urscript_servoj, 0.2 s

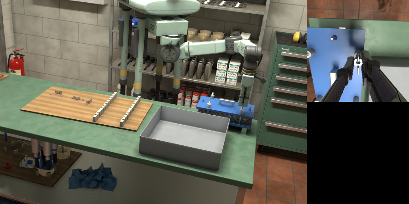R joints -55 104 82 85 77 99 -80, 772 109 167, 0 0 -100, 75 -66 0, 14. Torso joints 603. Base. Camera 1988 -1041 870, -80 43 -42, 45 89 7
servoj([-0.9678, 1.8065, 1.4317, 1.4891, 1.3438, 1.7223, -1.4044])
rq_move(225)
set_torso([0.603])
set_base([0.000, 0.000, 0.0000])

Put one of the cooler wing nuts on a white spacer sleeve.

servoj([-0.9708, 1.7966, 1.4408, 1.4976, 1.3522, 1.7112, -1.4065])
rq_move(234)
set_base([0.000, 0.000, -0.0001])
